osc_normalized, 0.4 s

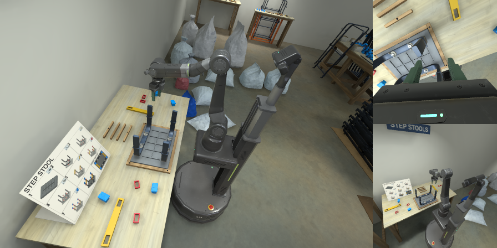R 497 -97 287, -1 1 -100, -34 -94 -1, 56. Base. Camera 296 918 1047, -2 -73 -68, -98 -12 16

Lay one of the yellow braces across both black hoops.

[0.448, -0.413, -0.261, 0.004, -0.003, 0.223, -0.02, 0.000, 0.000, 0.000]
